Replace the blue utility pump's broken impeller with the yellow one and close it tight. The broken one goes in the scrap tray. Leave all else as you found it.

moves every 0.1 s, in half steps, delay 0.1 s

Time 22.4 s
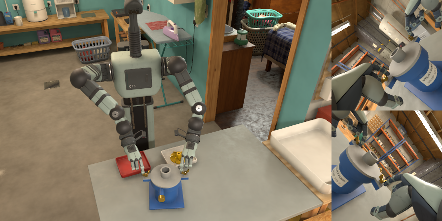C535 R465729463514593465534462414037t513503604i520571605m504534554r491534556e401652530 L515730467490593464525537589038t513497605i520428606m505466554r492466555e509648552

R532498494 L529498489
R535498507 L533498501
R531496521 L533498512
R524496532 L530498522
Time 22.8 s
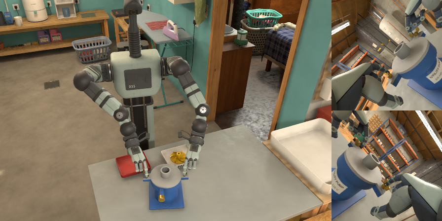C535 R470730461514593465533462413038t513503604i518574606m504534554r491534556e405654529 L519730464490593464525537589040t513497605i522424605m505466554r492466555e513651551

R513496537 L522498531
R501498537 L512498535
R488498531 L499496536
R478496521 L486496530
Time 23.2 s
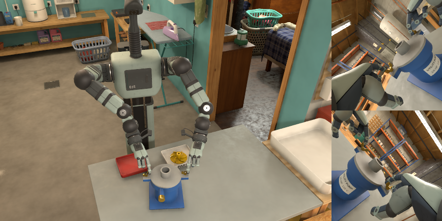C535 R471729467514593465533462413041t513503604i520579605m504534554r491534556e405652530 L523730469490593464524537590042t513497605i520419605m505466554r492466555e514648552

R471496506 L474498518
R471498494 L469498507
R480500494 L478500502
hold
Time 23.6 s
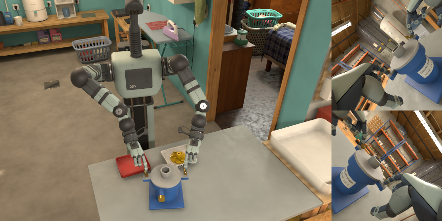C535 R467729469514593465534462414040t513503604i521577605m504534554r491534556e401651531 L519730472490593464524537590040t513497605i519424605m505466554r492466555e511646554

L495500503
hold
R494500499 L494498501
R491500489 L487498494
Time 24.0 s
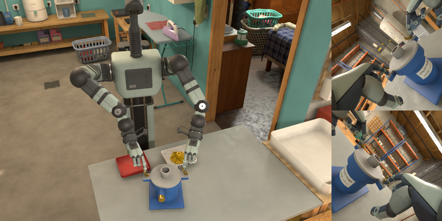C535 R466729469514593465534462414040t513503604i522577605m504534554r491534556e400651531 L518730472490593464524537590039t513497605i519425606m505466554r492466555e510646553

R485498479 L479498485
R489500471 L479498478
R499502468 L488500472
R512500474 L501500471
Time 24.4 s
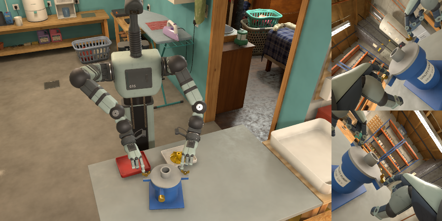C535 R465729464514593465534462414037t513503604i521572606m504534554r491534556e400652530 L515730469490593464524537590038t513497605i519428606m505466554r492466555e509647553

R523498481 L515498474
R532498492 L526498484
R536498506 L532498494
R531498521 L535498507
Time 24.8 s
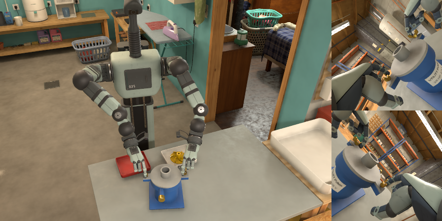C535 R468729461514593465533462413037t513503604i519572606m504534554r491534556e404653530 L517730464490593464525537589038t513497605i521426606m505466554r492466555e511650551

R526496531 L532498518
R515496536 L526498526
R504496537e493498500 L517498534
R489498532e483500499 L505498535
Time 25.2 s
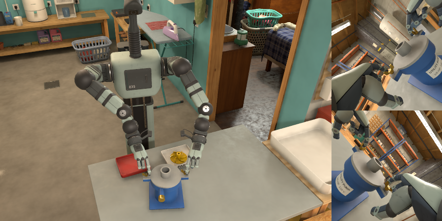C535 R472729466514593465533462413041t513503604i519579605m504534554r491534556e407652530 L522730467490593464525537589042t513497605i522420605m505466554r492466555e514649552

R479498523 L492498533
R470498509 L478498525
R469498496 L469498514e476500499
R473498483 L466498502
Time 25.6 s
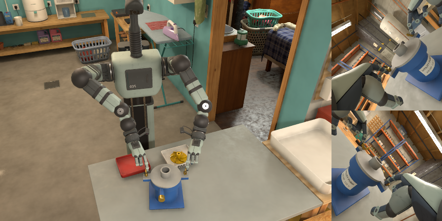C535 R468729469514593465534462414040t513503604i521578605m504534554r491534556e402651530 L521730472490593464524537590040t513497605i519423605m505466554r492466555e512646553

R479498478 L469498491
R488500472 L476498480
R499500468 L484500474
R513500471 L497500472
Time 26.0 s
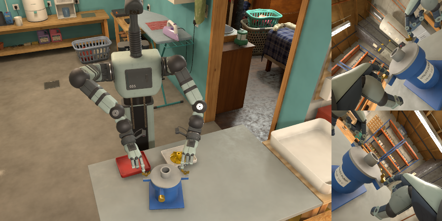C535 R465729465514593465534462414038t513503604i521573606m504534554r491534556e400652530 L515729470490593464524537590038t513497605i519427606m505466554r492466555e508647553

R522498479 L508500471
R531498490 L521500477
R535498504 L530498488
R532498518 L533498501
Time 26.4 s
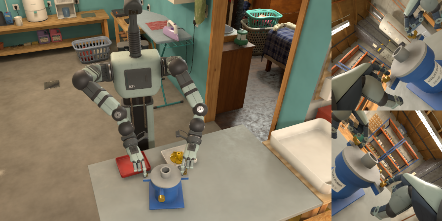C535 R468729461514593465533462413037t513503604i519572606m504534554r491534556e404654530 L517729464490593464525537589038t513497605i521427606m505466554r492466555e510650551

R527498528 L533498512
R517498534 L528498523
R507496538 L522498531
R490496530 L512498535
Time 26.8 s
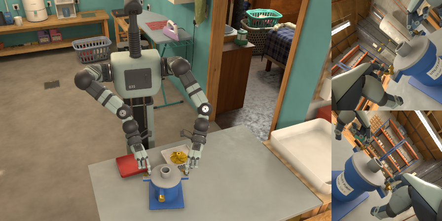C535 R472729466514593465533462413039t513503604i520576605m504534554r491534556e406653530 L522730466490593464525537589041t513497605i522420605m505466554r492466555e513650552

R479496520 L498498534
R472498508 L482496525
R469500496 L474500516
R477500489 L474500507
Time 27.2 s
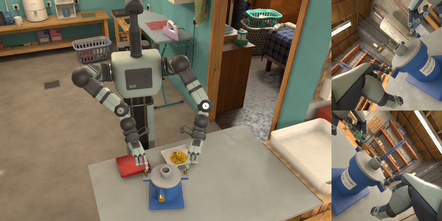C535 R468729469514593465533462414039t513503604i520576605m504534554r491534556e403651531 L521729472490593464524537589040t513497605i520424605m505466554r492466555e512647553

R484498486 L478500499
R493498488 L486498497
R499496491 L491496496
R500492496 L494492499
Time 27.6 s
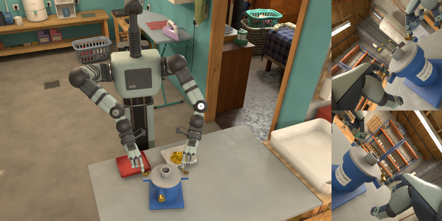C535 R464729466514593465533463413039t513503604i520576605m504534554r491534556e400651531 L517729472490593464524537590040t513497605i520424605m505466554r492466555e509646553

R500488500 L498488501
R503474501e498496501 L502474499
R508462498e502492503 L506462491
R516462488 L512460478
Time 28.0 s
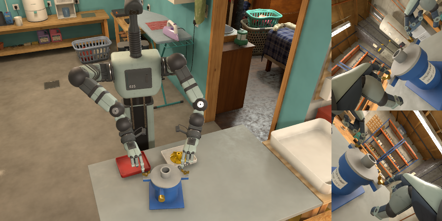C535 R465725465514593465533462413039t513503604i520576605m504534554r491534556e399650531 L516725470490593464525537589040t513497605i520424605m505466554r492466555e508644554

R525470483 L518470468
R518482487 L514484477
hold
hold
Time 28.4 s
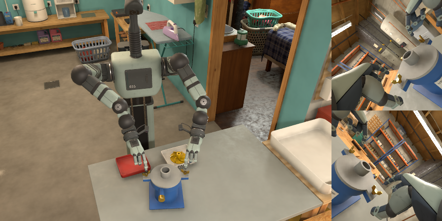C535 R469720462514593465533463413039t513503604i520576605m504534554r491534556e402648532 L520721465490593464524537590040t513497605i520424605m505466554r492466555e511644554

hold
hold
hold
R505498497507498503500t500504500i500497500m500501528 L497498495506502499500t500498500i500503500m499499528
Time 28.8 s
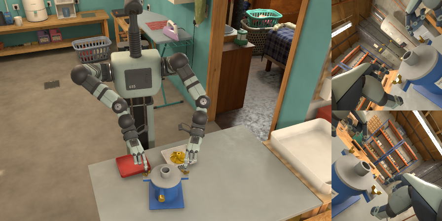C535 R468720462514593465533462414039t513503604i520576605m504534554r491534556e402648532 L519720465490593464524537590040t513497605i520424605m505466554r492466555e511644554

R510496494516496507500t500508500i500493500m501525552 L491494489516502495500t500494500i500506500m501475551
R514492489523494511500t500511500i500490500 L486490485525504491500t500491500i500509500
R515490486529492513500t500511500i500489500 L482490483530506491500t500490500i500511500
R515496486529490513500t500510500i500489500 L484496482530506491500t500491500i500511500
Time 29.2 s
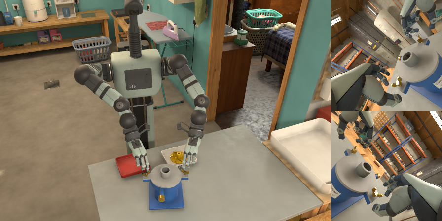C535 R471719460509597478539476411037t513511604i520568605m505553603r491534556e406648532 L517719462494597478528523593040t513491605i520431606m505447603r492466555e510645554

R514504489525492510500t500503500i500499500m500499500 L486504485526504493500t500492500i500505500
R509518495516496507500t501518496i499492498m500491496r500500498 L491518494516502495500t500493500i500505500
R503530501t500499500i500497500m500501500r501500500 L496530500t500491498i499507499m499505499r500500499
R498530504t500501500i500497500 L498530504t500499500i500502500m500500501r500501500
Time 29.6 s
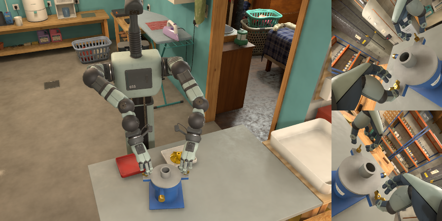C535 R473722457503600494544493410020t513523603i520560605m505553603r491534555e415651532 L515722460498600493531507595029t513482605i520440606m506442605r492466555e512652551

R499522506r500500501 L498522504t500496499i500502499m500501500
R498512504t500499501 Lt500501500i500498500m500497500
R499504503 Lt500501500m500498500
L500500504
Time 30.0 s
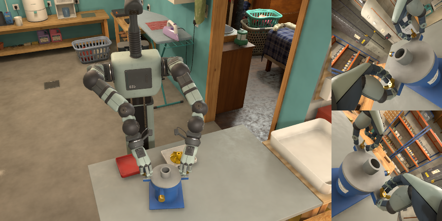C535 R473726458503600494544493410026t513520604i520559605m505559605r492534556e415654531 L515726460498600493531507595024t513479604i520442605m505442605r492467555e512655550

hold
Rt500502500i500499500m500498500 Lt500499500i500501500m500501500
Rt500506500i500495500m500495500 Lt500496500i500504500m500505500
hold
